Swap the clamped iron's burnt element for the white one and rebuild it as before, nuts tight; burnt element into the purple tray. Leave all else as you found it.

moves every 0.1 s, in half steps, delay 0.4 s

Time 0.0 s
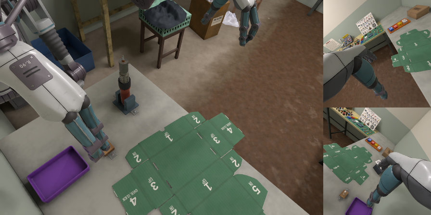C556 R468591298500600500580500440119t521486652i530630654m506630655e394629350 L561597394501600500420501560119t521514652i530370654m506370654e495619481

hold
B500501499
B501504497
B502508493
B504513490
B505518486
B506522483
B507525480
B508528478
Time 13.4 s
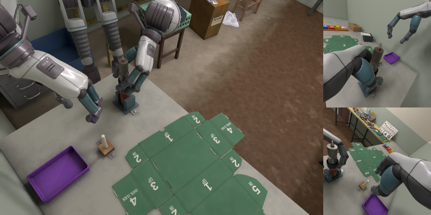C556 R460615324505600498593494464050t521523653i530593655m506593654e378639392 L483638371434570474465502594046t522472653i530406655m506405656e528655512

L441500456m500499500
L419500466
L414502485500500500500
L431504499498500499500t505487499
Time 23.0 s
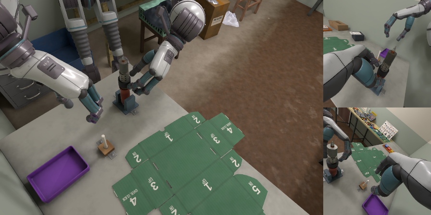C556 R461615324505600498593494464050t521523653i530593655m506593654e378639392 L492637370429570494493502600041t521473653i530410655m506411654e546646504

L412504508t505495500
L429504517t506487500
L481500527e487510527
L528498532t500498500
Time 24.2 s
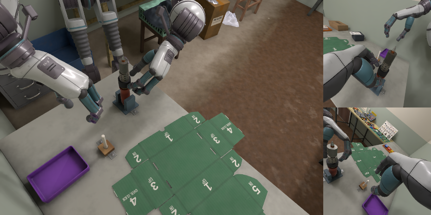C556 R461615324505600498593494464050t521523653i530593655m506593654e378639392 L492637370429570494493502600042t521473653i530410655m506411655e546646505

L412502508t505495500
L432502516t507487500
L481500527
L528498532t501498500
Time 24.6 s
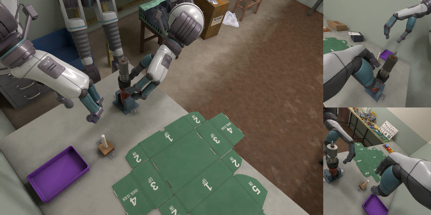C556 R461615324505600498593495464050t521523653i530593655m506593654e378639392 L487637365429570494494501600050t515482653i530412655m506412654e544646499

L571500527
L591500512t499502500
L585502496m500507498
L566500483i499507499m500504499
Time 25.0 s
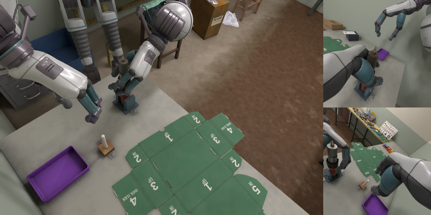C556 R460615324505600498593494464050t521523653i530593655m506593654e378639392 L477637369429570494493502600039t522471653i530412655m506412654e539649499

L535498484m500501500
Li500501500
L501500498i500499500m500499500
Li500499500
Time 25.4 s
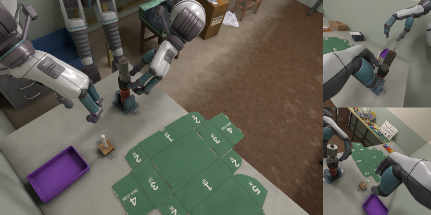C556 R461615324505600498593494464050t521523653i530593655m506593654e378639392 L492637370429570494493502600041t521473653i530411655m506411654e547645505

hold
L490500493e488506490
L471500478e477510474
L443502474
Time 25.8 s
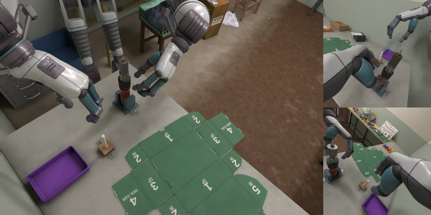C556 R460615324505600498593494464050t521523653i530593655m506593654e378639392 L495637368429570494493502600041t521473653i530412655m506411654e548644503

L420502481
L412502499
L416504513t506489500
L455502523t504487499
